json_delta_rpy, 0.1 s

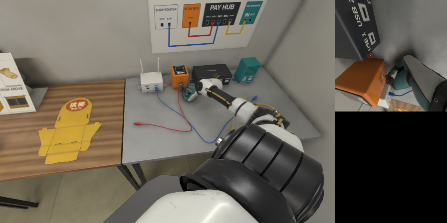R 479 -567 35, 97 20 -13, -12 -6 -99, 0, tips 16 36 124, 16 55 126, 6 44 67, -10 41 59, -21 40 54. Base. Head -43 52. Camera 53 -57 662, 44 -42 -79, -68 -74 1

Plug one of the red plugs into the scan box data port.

{"arm": {"thumb": {"thumb_x": 0.2, "thumb_y": 1.9, "thumb_z": -0.6}, "index": {"index_x": 0.7, "index_y": -1.7, "index_z": -1.0}, "middle": {"middle_x": 0.0, "middle_y": 0.5, "middle_z": -1.0}, "little": {"little_x": -0.5, "little_y": 1.0, "little_z": -1.1}}}
